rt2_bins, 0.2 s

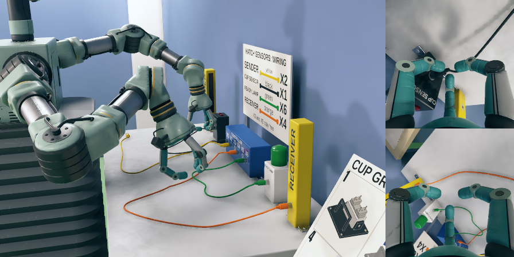R 436 -412 141, 39 -20 -90, -40 84 -35, 34, tips 0 -25 133, 21 12 132, -21 12 133. L 617 271 45, 15 0 -99, -99 0 -15, 20, tips 0 18 132, 16 -9 133, -16 -9 133. Base. Camera 242 -1378 530, 19 94 -27, 98 -20 -3

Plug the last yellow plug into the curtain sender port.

0 128 128 128 128 128 128 195 128 128 128 128 128 128 128 128 128 128 128 127 128 128 128 218 128 128 128 128 128 128 128 128 128 128 128 128
